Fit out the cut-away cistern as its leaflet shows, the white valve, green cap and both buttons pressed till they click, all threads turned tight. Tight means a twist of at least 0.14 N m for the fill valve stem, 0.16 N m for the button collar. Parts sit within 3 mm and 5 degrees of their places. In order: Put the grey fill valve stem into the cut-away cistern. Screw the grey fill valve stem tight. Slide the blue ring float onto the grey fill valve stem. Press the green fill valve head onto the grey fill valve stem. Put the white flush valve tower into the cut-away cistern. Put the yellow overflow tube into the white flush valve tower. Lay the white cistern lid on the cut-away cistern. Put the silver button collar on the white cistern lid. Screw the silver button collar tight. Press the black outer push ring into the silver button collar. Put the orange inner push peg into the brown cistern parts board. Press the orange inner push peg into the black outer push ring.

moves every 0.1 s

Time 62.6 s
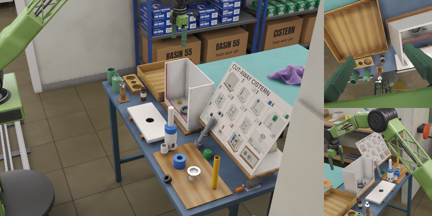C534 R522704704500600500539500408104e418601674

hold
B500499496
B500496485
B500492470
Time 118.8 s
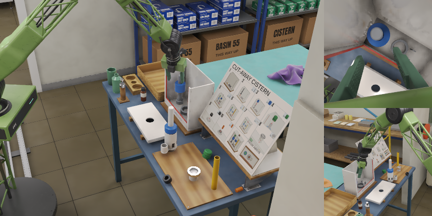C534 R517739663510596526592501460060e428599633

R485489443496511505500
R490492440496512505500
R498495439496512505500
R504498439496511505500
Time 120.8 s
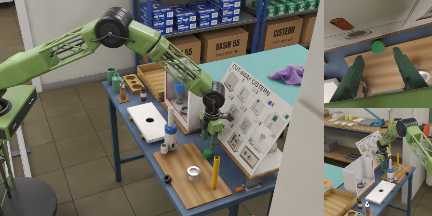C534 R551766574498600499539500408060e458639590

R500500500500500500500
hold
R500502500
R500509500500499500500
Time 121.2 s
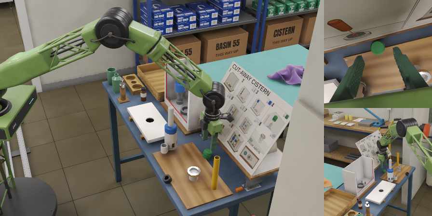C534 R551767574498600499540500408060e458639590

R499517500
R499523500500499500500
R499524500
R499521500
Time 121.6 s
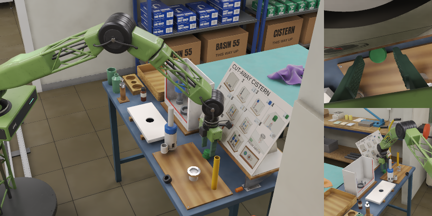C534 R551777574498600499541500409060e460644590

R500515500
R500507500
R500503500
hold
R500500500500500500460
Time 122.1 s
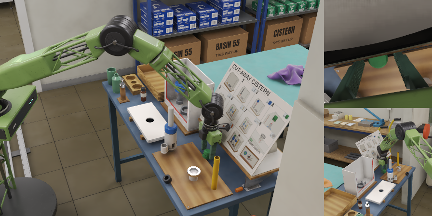C534 R551780574498600499541500409060e461647589

R500500500500500500460
R500500500500500500460
R500500500500500500460
R500500500500500500464
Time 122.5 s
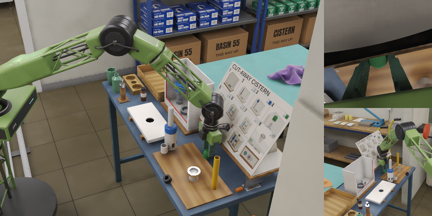C534 R551780574498600499541500409035e461647589

hold
hold
hold
R499487500
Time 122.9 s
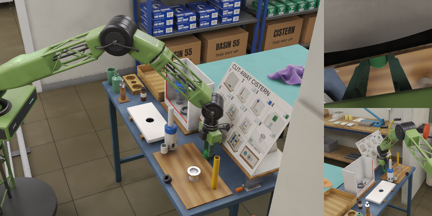C534 R551779574498600499541500409034e461647589

R498473500
R493459501501499499500
R488453503502497498500
R478448506503496498500
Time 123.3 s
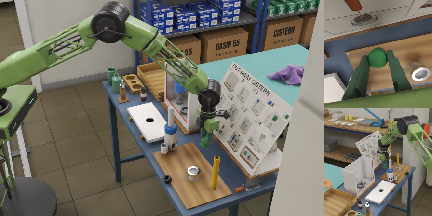C534 R547761575501600501543500410034e455634590

R470450511503496498500
R465455519503495497500
R463459527503495497500
R465465536503495497500
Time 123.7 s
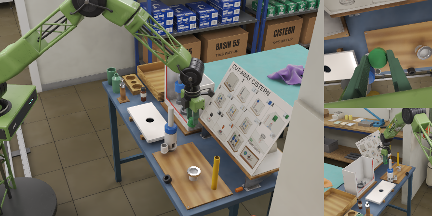C534 R534743582505600504549501413034e439611594

R468470543504495497500
R473475550503495497500
R477479554503495497500
R483484559503495497500
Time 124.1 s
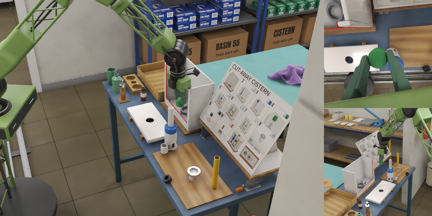C534 R521731607511599510556502417034e426596605

R488486560503495496500
R492488561503495496500
R495491562503495497500
R500493562503495496500
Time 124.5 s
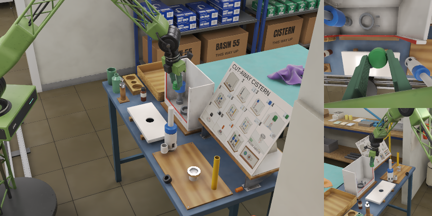C534 R518726634516598514563502422034e420590619

R503496562503495496500
R505498562503495496500
R507501562503496496500
R509504556503497496500
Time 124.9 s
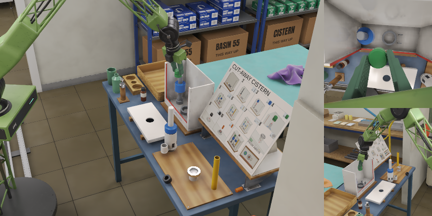C534 R522726662520596519568500426034e420591633

R509507546502497497500
R507511532
R505512520
R502508508
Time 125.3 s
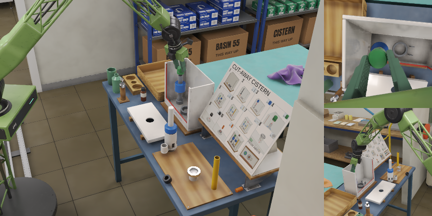C534 R525731674521595521569500428034e424596641

R500502502
hold
hold
hold
R500502499500500499500
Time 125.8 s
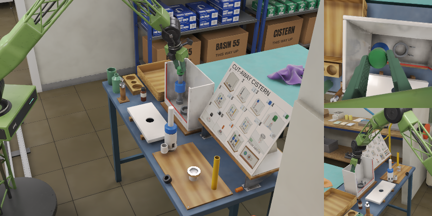C534 R525731674522595521569500428034e424596642

R500504499
R500505500
R500505500
R500505500
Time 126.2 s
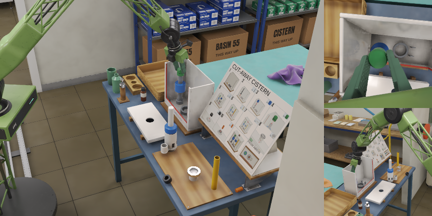C534 R525733674522595521569499428034e425597642

R500505500
R500505500
R500505500
R500506499
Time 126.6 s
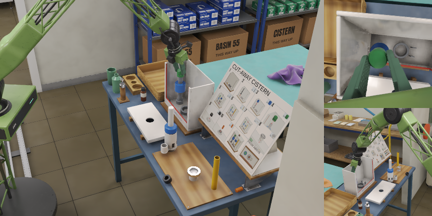C534 R525734674523595521569499428034e426598642

R500508499
R500508500
R500509500
R500511500
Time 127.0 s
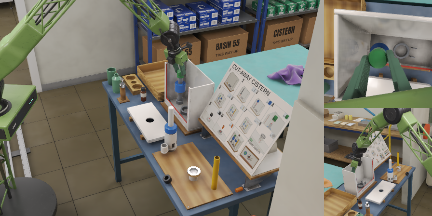C534 R525735674523595521569499428034e426598642

R500512499499500501500
hold
hold
R500506500
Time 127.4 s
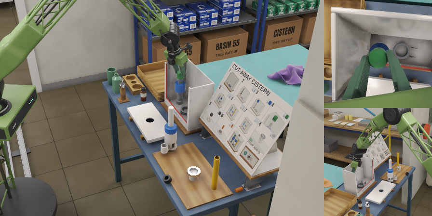C534 R525736674523595521569499428034e427599642

R500504500
R500502499
R500500499
R500499499
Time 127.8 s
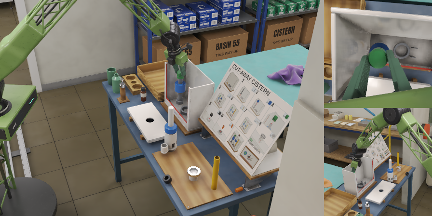C534 R525736674522595521569500428034e426599642

R500498500
hold
hold
R500499499
R500501499500500500510
